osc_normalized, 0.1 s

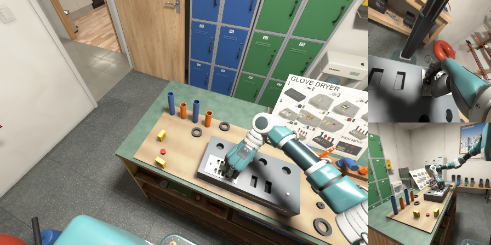R 432 -57 104, 0 0 -100, -91 41 0, 20, tips 14 29 124, 24 65 126, 7 64 126, -10 40 66, -21 39 60. Base. Camera 123 28 732, 56 25 -79, 40 -92 0

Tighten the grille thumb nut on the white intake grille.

[0.000, 0.000, 0.000, 0.001, 0.002, -0.302, 0.67, 0.004, 0.007, -0.006, -0.003, -0.022, -0.004, 0.000, 0.000, 0.000, 0.000, 0.000, 0.000, 0.000, 0.000, 0.000, 0.000, 0.000, 0.000]
